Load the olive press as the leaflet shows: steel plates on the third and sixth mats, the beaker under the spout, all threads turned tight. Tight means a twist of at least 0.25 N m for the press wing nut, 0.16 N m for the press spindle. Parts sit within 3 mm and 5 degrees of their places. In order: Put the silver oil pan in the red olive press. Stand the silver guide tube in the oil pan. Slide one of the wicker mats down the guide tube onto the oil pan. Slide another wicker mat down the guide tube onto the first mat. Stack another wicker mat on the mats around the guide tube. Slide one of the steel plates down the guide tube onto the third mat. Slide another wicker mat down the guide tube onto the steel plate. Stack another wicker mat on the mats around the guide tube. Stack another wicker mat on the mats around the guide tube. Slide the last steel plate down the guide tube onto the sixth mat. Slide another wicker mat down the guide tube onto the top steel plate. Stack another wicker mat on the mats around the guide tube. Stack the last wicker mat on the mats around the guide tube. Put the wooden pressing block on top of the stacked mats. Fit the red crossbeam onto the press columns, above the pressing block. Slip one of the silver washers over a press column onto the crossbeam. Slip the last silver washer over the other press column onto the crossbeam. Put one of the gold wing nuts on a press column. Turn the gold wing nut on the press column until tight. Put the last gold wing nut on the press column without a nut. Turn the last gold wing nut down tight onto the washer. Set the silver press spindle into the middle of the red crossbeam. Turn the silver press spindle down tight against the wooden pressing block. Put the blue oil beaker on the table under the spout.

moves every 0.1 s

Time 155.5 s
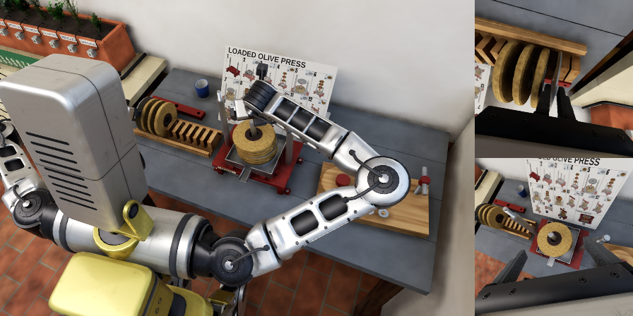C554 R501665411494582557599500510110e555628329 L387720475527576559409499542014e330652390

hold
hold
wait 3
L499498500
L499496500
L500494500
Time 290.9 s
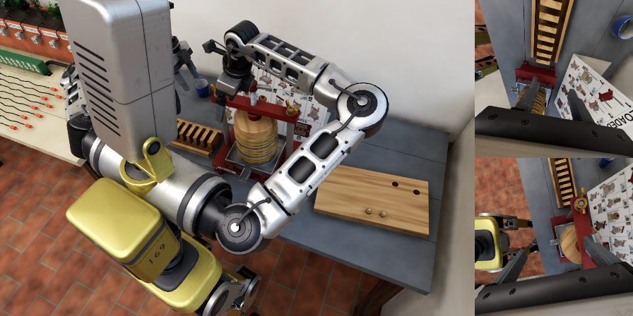C554 R483654411476596511542501591109e547611358 L447684469531594486542499591056e370653444

R529502532
R540502514
R542501492
R533501479
R518500478
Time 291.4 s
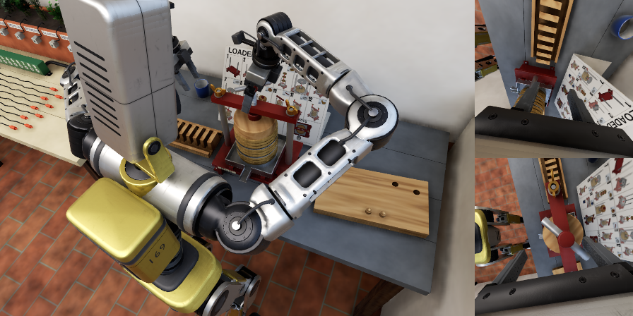C554 R501655417475596511542500591110e554615352 L447683469531594486542499591056e370652444

R505500481
R501500484
R500500487
hold
R499500496
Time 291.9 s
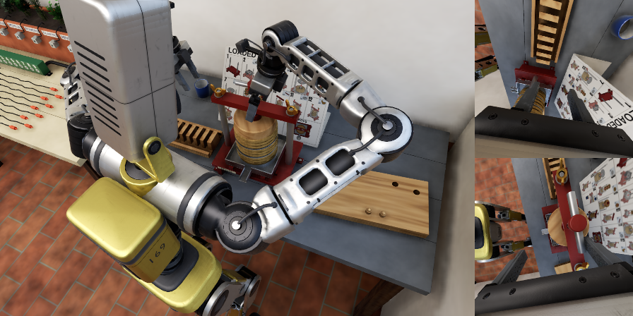C554 R502655411475596511541500591110e557616346 L447684470531594486542500591056e369652444

hold
hold
R500493500 L498507509503505502500
R501485504 L495515519507510505500
R500468505 L494519525509513507500
R499457503e489478502 L494521528510514507528
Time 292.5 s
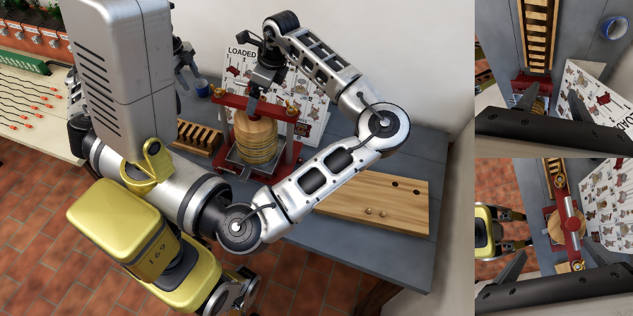C554 R503648412475596511542500591110e555613348 L446689477524597491553495584056e373654445

R500456501 L494522529510514507500
R500463499 L494522529511514508500
R500479500 L495522529511514508500
L495521530511514507500
L495521530511513507500
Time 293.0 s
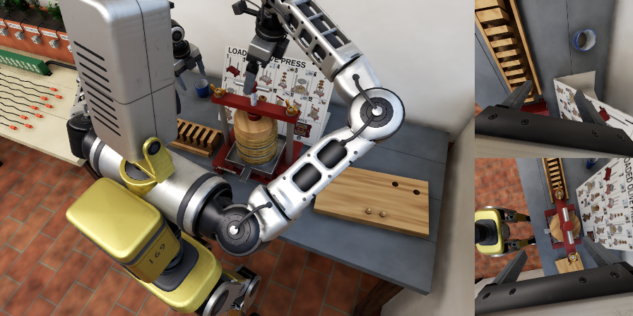C554 R503632412476596511542501591110e551606349 L443701493510599505575489565084e380656447

L495522529511513507500
L496522529510514508500
R500500500 L497522530510514508500
L497522530511514507500
L497522530511514507500
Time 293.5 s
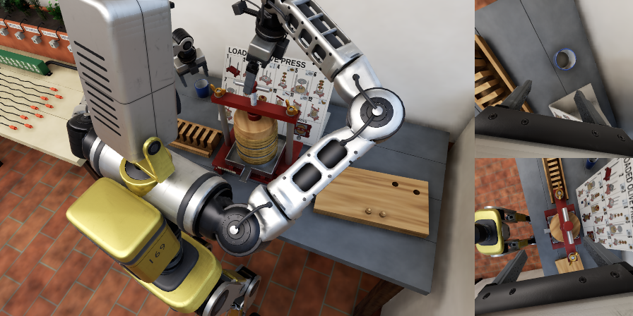C554 R503633412476596511542500591110e551606349 L442712508501598521590490543084e387659449

L499522530511514507500
L500521529511513507500
L500520528511512507500
L500519526510512507500
L501514519507509505500
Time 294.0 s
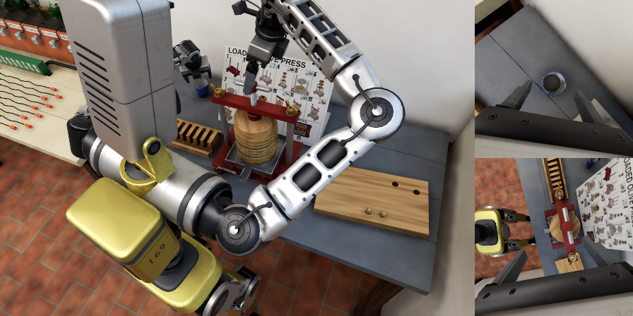C554 R503632412476596511542500591110e551606349 L441725525495590542599498515084e396663449

L501509512505506503500
L500504506
hold
L500500500
hold
hold
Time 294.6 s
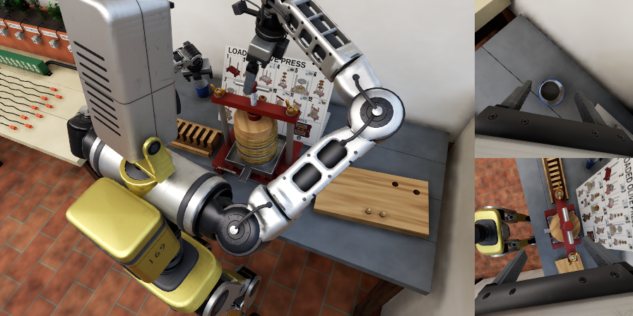C554 R503633412475596511542500591110e551606349 L442727528496588547600500510084e399664449

L500513500
L500525501
L501529500
L500524500
L500515500
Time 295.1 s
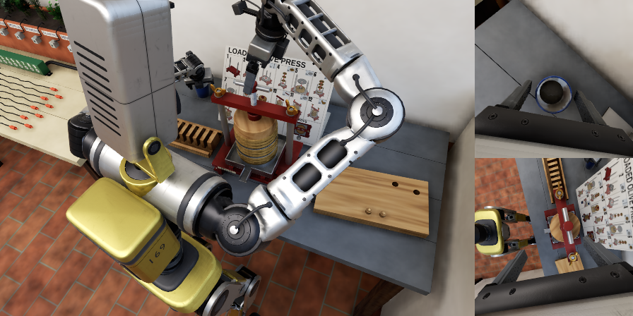C554 R503633412476596511542500591110e551606349 L441739528495588546600500510084e404668447

hold
hold
L500499500500500500460
L500500500500500500460
L500500500500500500460
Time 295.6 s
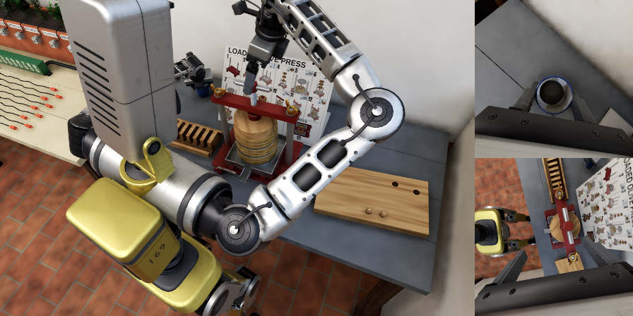C554 R503633412476596511542500591110e551606349 L442739528496588547600500510060e405669447

L500500500500500500490
L500500500500500500490
L499500500500500500490
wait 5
L500490500
L500481499
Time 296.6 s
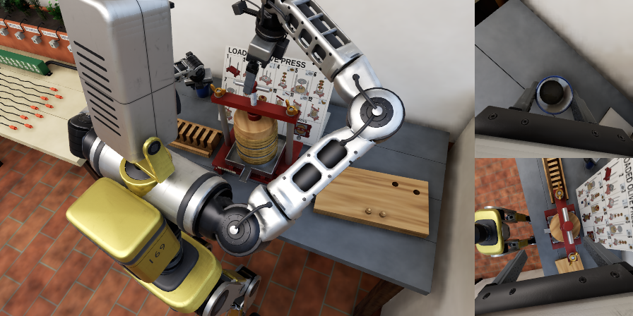C554 R503633412475596511542500591110e551606349 L441738528496588546600500510060e403668447

L497478495e480487504
L493480489e472490501
L488479481e464492498
L484477475e459489496
L485480477
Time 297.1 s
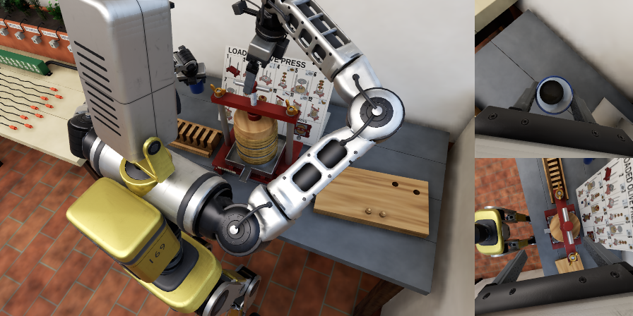C554 R503633412475596511542501591110e551606349 L436726521496588547600500510060e387662447

L489485482
L494493490
L498498497
hold
hold
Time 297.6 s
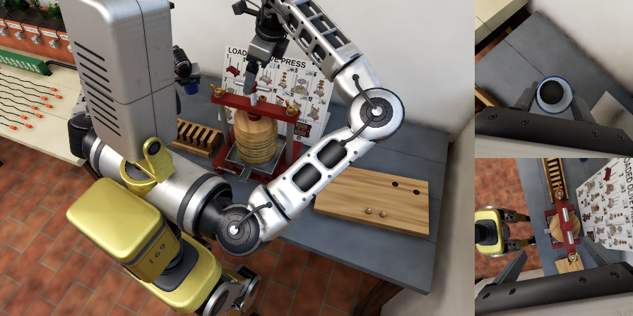C554 R503633412475596511542500591110e551606349 L433722516496588546600500510060e380660446

hold
B499500500
B490500500
B476500500
B464500500
B462500500
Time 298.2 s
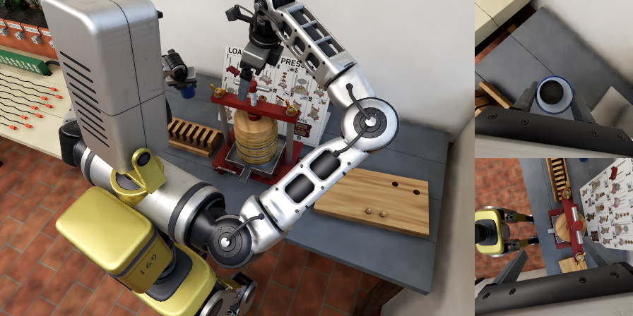C554 R498633405475596511542501591110e546606341 L428722509496588546600500510060e375660439

B472500500
B488500500
L501502502
hold
hold
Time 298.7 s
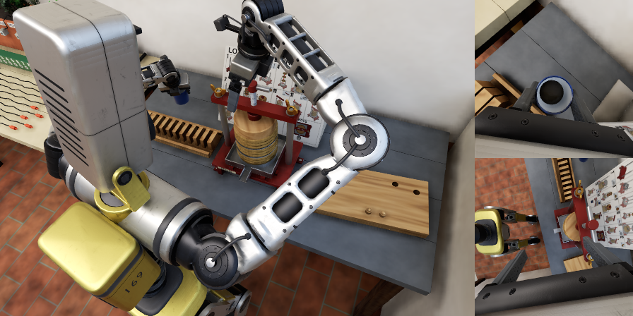C554 R494633399475596511542501591110e542606335 L424722503496588546600500510060e371660433

hold
hold
hold
L513495489500501500500
L527489478500502500500
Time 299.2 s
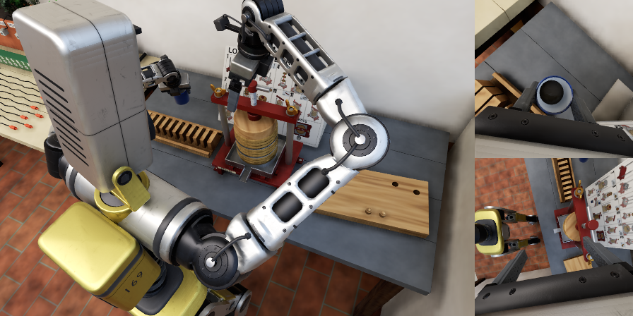C554 R493633399476596511542500591110e542606335 L426721501496588546600499509060e371660433

L532487468500503500500
L529489461500505500500
L522491456500506500500
L515494452499505500500
L509498449499505500500
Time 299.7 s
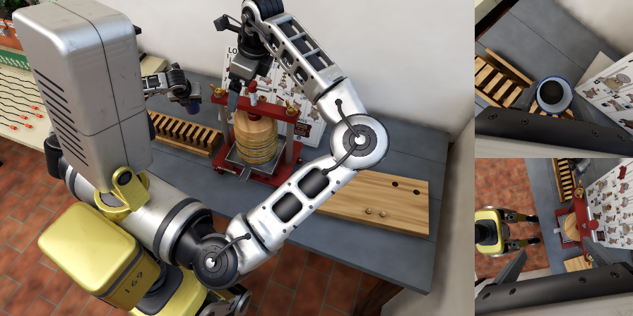C554 R493633399475596511542501591110e542606335 L439715478500588547600499501060e370660432

L504500448500505500500
L500502448500505500500
L498504448499506501500
L497506448499506501500
L498506449500505500500
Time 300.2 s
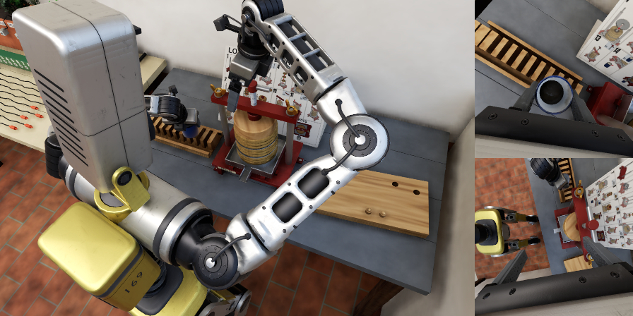C554 R493633399475596511542501591110e542606335 L439717450505588547599500490060e364662430

L499507449500505500500
L500509448499506500500
L503510449499505500500e513515499
L506511450500505500500e520519500
L511512451500506500500
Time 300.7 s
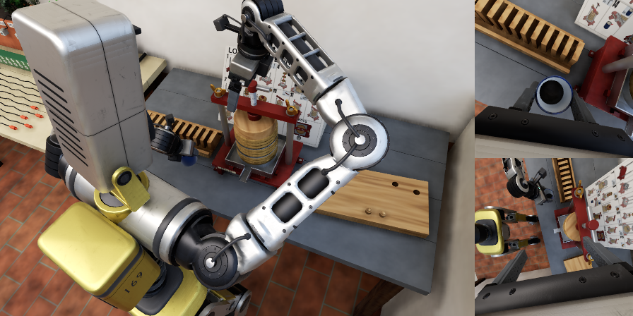C554 R493633399475596511542500591110e542606335 L439722421510588546598499480060e369670428

L517513453500505500500
L525513458499505501500
L532513463499506501500
L538513469500506500500
L542513474500505499500
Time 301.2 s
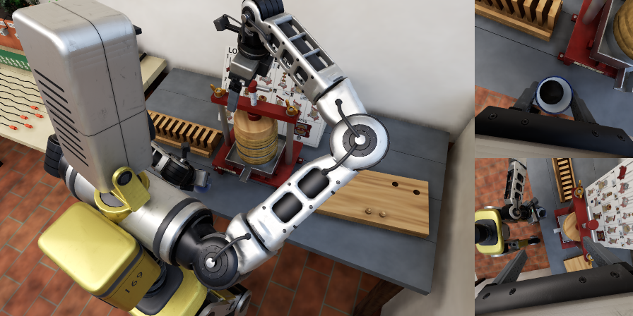C554 R493633399476596511542500591110e542606335 L453729399514588545595500470060e393686423

L546512480500505499500
L548511485500506500500
L547509490500506500500
L543507493499505499500
L532505495499503499500
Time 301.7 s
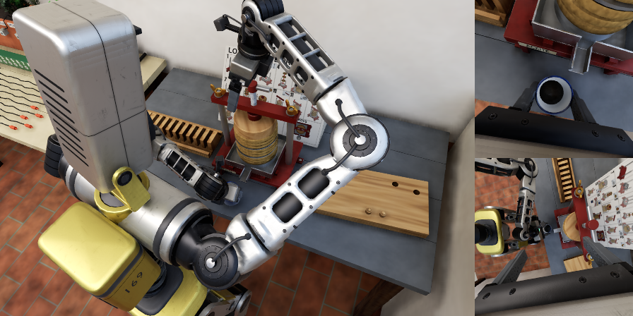C554 R493633399476596511542500591110e542606335 L478735390518588543592500461060e415690415

L520503497500502500500
L510501499
L503500500500501499500
hold
hold
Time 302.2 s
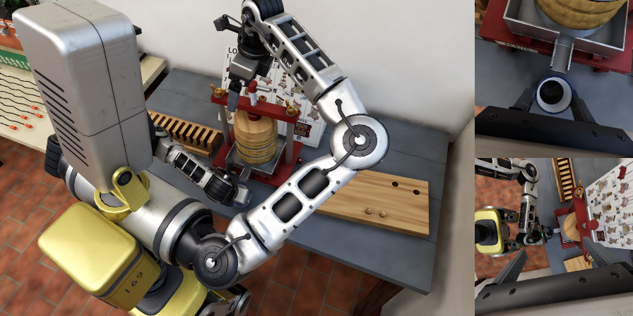C554 R493633399476596511542500591110e542606335 L484736389520588542591499459060e419689414

hold
L502502507
L504504513500500501500
L505505515
L505505514
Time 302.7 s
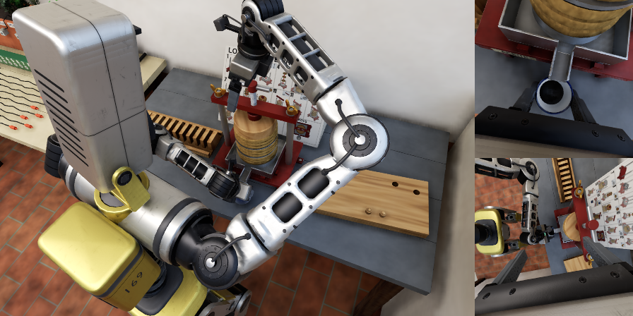C554 R493633399475596511542500591110e542606335 L485737393519588542591500458060e418688415

L503505509
L502506505
hold
hold
hold
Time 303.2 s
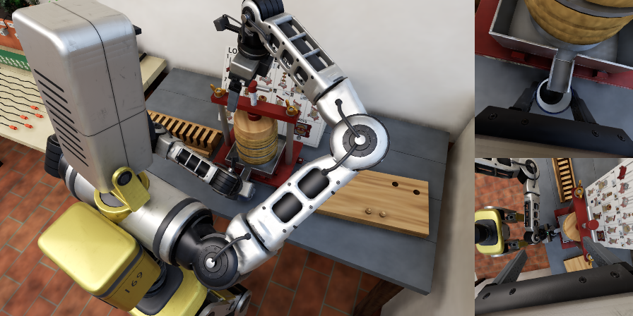C554 R493633399476596511542500591110e542606335 L486739397519588543591500459060e417688416

L500501500500500501520
hold
hold
hold
L500492500
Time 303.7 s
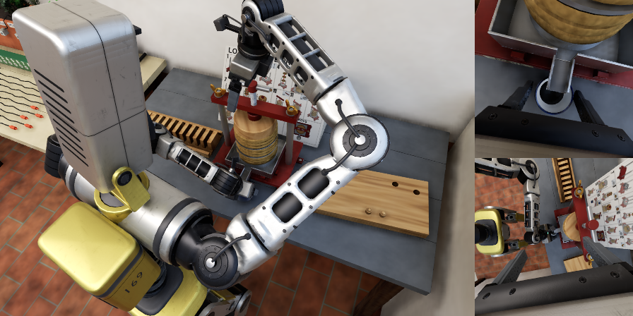C554 R493633399475596511542500591110e542606335 L486739397519589543591501459080e418688415

L500479500
L498474496
L495479489
L493487483
L491494478
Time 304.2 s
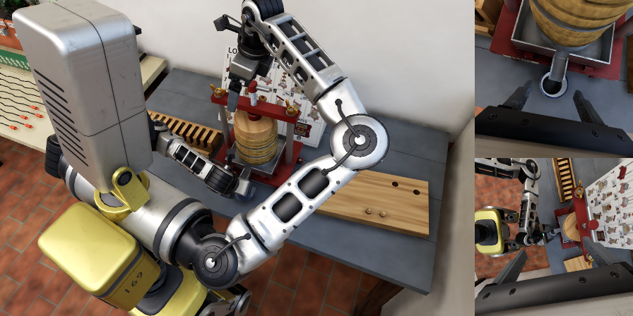C554 R493633399475596511542500591110e542606335 L484729392519589542591501458080e420686416

L492499481
hold
hold
L500500500
hold
